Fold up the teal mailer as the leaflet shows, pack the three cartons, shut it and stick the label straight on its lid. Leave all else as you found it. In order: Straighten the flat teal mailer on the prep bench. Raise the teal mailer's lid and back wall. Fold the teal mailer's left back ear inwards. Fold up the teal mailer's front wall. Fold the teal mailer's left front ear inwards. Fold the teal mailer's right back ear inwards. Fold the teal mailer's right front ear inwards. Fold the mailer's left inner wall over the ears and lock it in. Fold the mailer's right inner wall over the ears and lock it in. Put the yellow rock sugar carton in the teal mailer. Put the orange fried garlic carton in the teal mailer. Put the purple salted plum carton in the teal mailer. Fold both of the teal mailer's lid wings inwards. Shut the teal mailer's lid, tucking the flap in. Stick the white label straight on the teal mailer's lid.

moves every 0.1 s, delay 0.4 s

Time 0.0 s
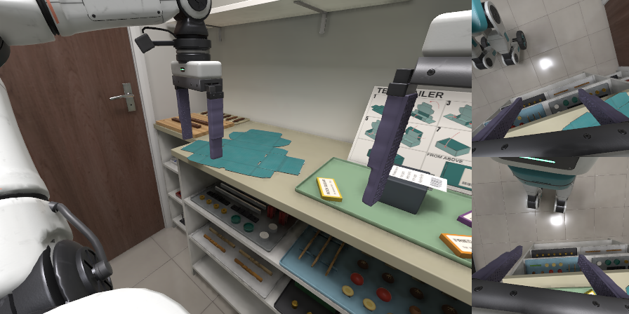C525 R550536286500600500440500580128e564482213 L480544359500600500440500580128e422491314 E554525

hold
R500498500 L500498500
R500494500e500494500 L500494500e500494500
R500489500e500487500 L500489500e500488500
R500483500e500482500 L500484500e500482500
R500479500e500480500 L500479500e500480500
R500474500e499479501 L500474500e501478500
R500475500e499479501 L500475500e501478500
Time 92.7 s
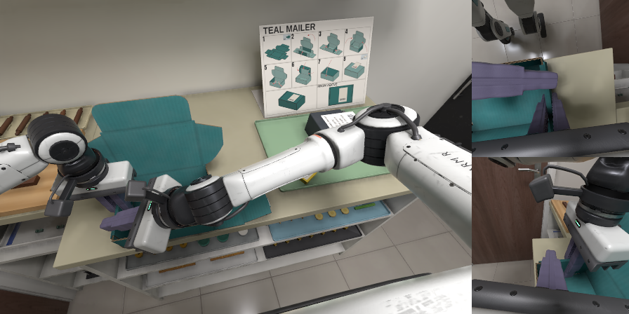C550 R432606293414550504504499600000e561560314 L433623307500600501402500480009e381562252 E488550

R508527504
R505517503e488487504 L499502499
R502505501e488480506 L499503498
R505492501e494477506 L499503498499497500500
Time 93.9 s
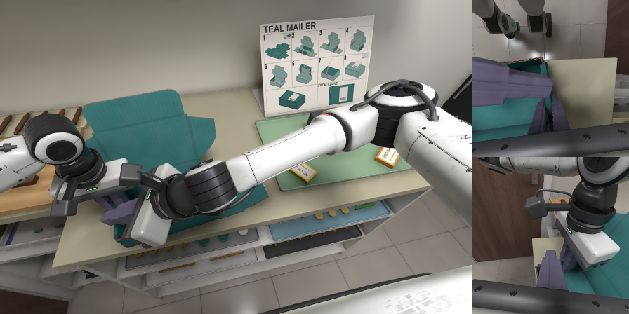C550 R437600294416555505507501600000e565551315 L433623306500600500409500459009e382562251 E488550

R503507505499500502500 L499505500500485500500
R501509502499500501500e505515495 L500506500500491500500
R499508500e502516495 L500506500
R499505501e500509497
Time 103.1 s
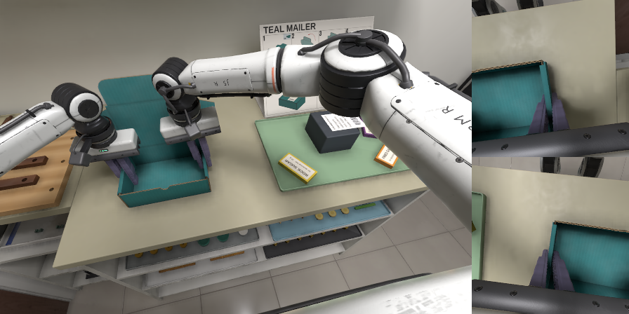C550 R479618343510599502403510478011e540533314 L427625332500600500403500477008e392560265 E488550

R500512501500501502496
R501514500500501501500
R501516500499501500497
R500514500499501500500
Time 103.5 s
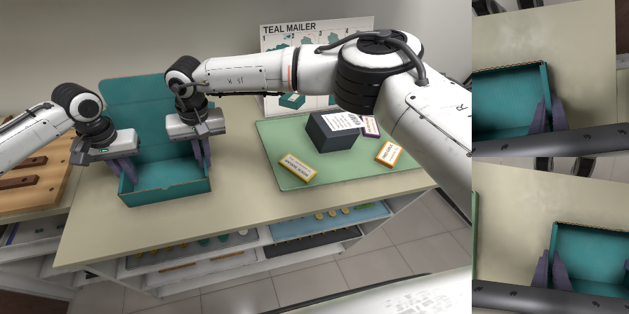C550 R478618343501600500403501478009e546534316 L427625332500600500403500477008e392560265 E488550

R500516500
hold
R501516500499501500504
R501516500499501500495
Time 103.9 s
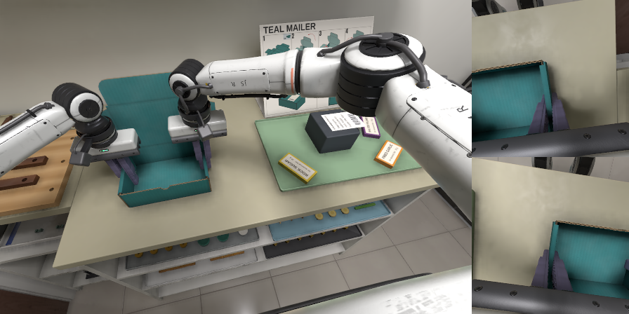C550 R478619343500600501403500477008e546535316 L427625332500600500403500477008e392560266 E488550

R499503500500501501497
hold
R500499500500500501497
R500500501500500500497
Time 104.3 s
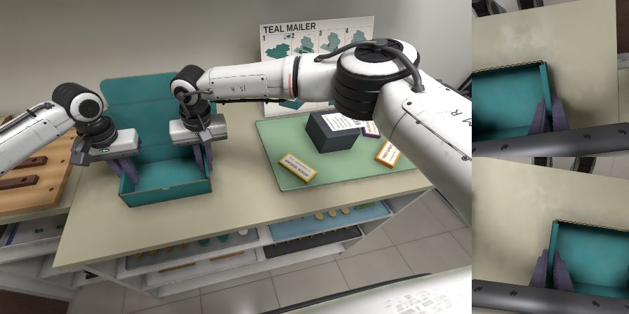C550 R479623342501600500402501478012e546537315 L428624331500600500402500478008e392560265 E488550

hold
hold
R499500500500500500497
hold
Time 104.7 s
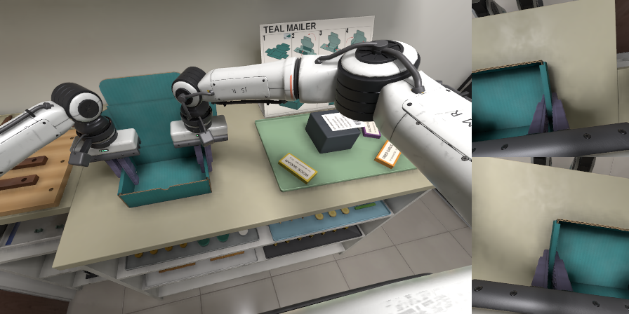C550 R479623342500600500402500478008e546537316 L427624331500600500402500478008e392560265 E488550

hold
R500500500 L500500500500500500500
hold
hold
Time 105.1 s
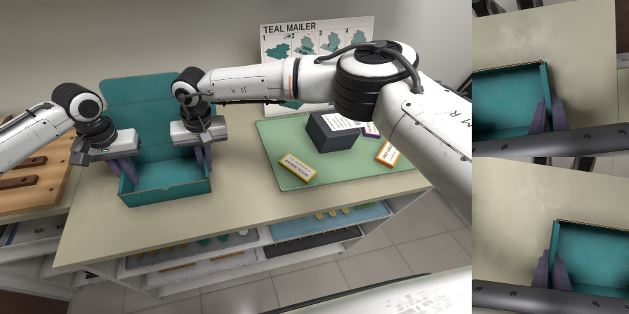C550 R479623342500600500402500478008e546537316 L427625331500600500402500478008e392560265 E488550

hold
hold
hold
R500499501
hold
hold
hold
hold
hold
R500499500
hold
hold
hold
L500501500500500500518
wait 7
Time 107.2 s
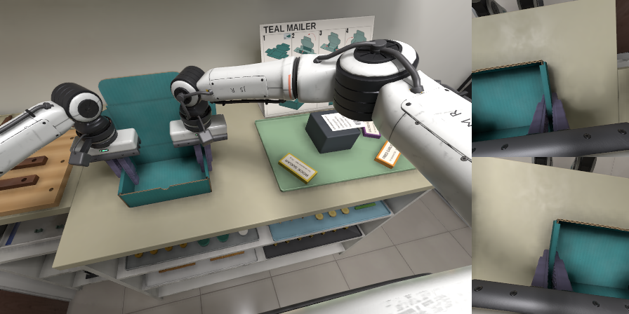C550 R479623343501600500402501478008e546537316 L427625331500600500403500478008e392560265 E488550

L501497499
L501491497
L500480495
L501468492
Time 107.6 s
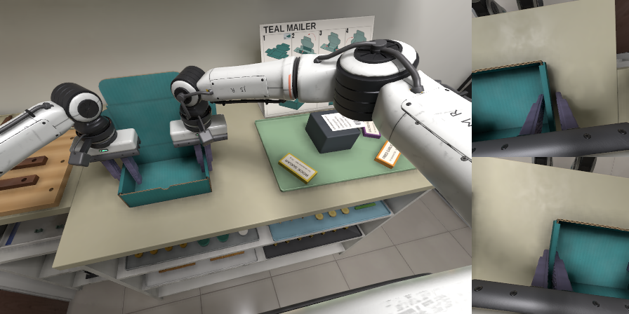C550 R479623343501600500402501478008e546537316 L427625331500600500403500478026e392560265 E488550

L503459489
L503456488499499500500
L508463489498491496474e494480501
L516476492496479489500e493484498
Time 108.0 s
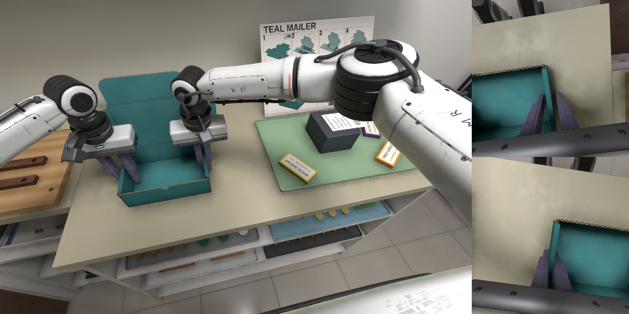C550 R479623343501600500402501478008e546537316 L428616329500600501403500478026e390557264 E488550

L523488495494468483500
L528495498493461479500
L530498500493457477500
L531498501493456477500
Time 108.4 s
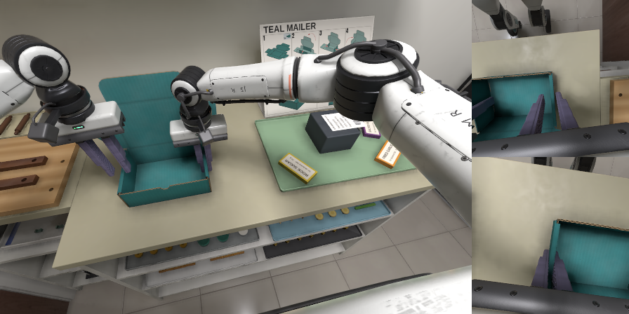C550 R479623343501600500402501478008e546537316 L432601324507600499407507463026e387550264 E488550

L530498502493456477500
L529497503493456477500
L527496503493456477500
L526496504493456477500
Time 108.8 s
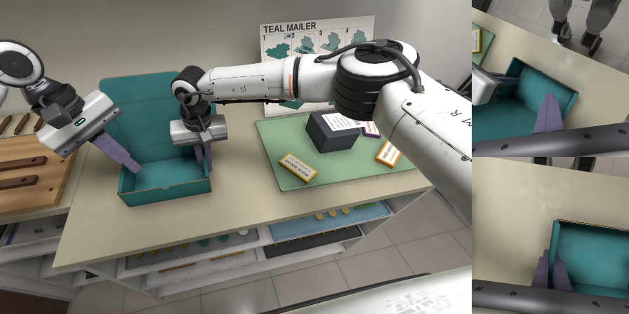C550 R479623343501600500402501478008e546537316 L445599324539592504453524415000e384557257 E488550

L523497504494462480500
L518498504496472484500
L515499504497478488500e502515487
L514500503498480489500e511526489
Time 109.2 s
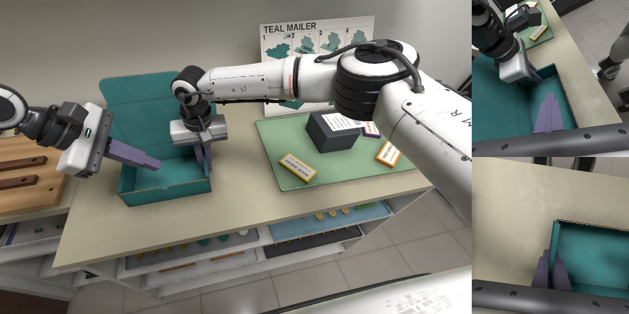C550 R479623343501600500402501478008e546537316 L457597326558576530525519405000e379565244 E488550

L517499503499483490500e531552489
L517501504501485492500e558575488
L515504505502485494500e569570485
L514504505502486494500e567552484
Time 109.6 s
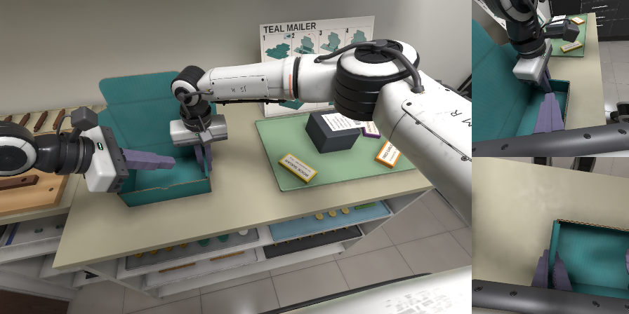C550 R479623343501600500402501478008e546537316 L464597327558566549560506421000e381573237 E488550

L516503504503487494500e563539484
L517504504503487495500e560530483
L518505505503487495500e560522480
L520510506504488495500e562516475
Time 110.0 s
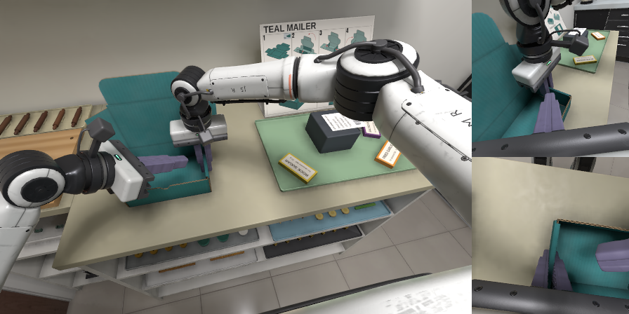C550 R479623343501600500402501478008e546537316 L471597329553558562577499436000e407600232 E488550

L517511505503491497500e552510477
L509506502e527504488
hold
L500501500500500500500
